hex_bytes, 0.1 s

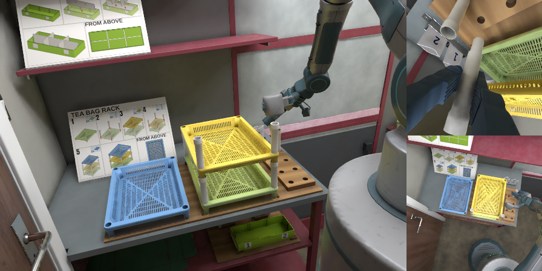R 209 424 983, -55 73 41, -60 0 -80, 19. Base. Camera 612, -4 42 90, 100 10 0

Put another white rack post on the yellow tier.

6EE7ED83A7FF861809FFA800800800
